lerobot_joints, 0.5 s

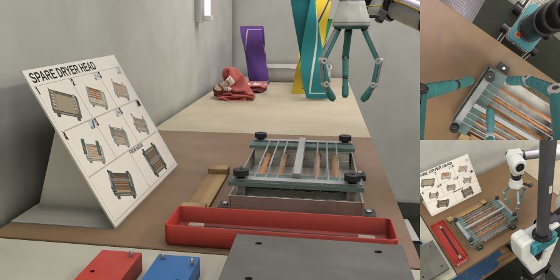R joints 123 48 -89 123 -64 97 161, 356 -120 159, 0 0 -100, -10 99 0, 63, tips 0 -38 200, 33 19 200, -32 19 200. Torso joints 253. Camera 368 1149 325, 22 -95 -21, -97 -23 0
{"j1.pos": 123.3, "j2.pos": 48.1, "j3.pos": -88.8, "j4.pos": 123.3, "j5.pos": -64.3, "j6.pos": 97.3, "j7.pos": 161.2, "grip.pos": 36, "thumb_x.pos": 0.0, "thumb_y.pos": -37.9, "thumb_z.pos": 199.5, "index_x.pos": 32.8, "index_y.pos": 18.5, "index_z.pos": 199.7, "middle_x.pos": -32.2, "middle_y.pos": 19.3, "middle_z.pos": 199.6, "t1.pos": 253.5}

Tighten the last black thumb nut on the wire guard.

{"j1.pos": 123.8, "j2.pos": 47.8, "j3.pos": -88.5, "j4.pos": 122.8, "j5.pos": -63.5, "j6.pos": 98.0, "j7.pos": 161.2, "grip.pos": 36, "thumb_x.pos": 0.0, "thumb_y.pos": -38.1, "thumb_z.pos": 199.6, "index_x.pos": 33.0, "index_y.pos": 18.7, "index_z.pos": 199.7, "middle_x.pos": -32.8, "middle_y.pos": 19.7, "middle_z.pos": 199.6, "t1.pos": 253.3}
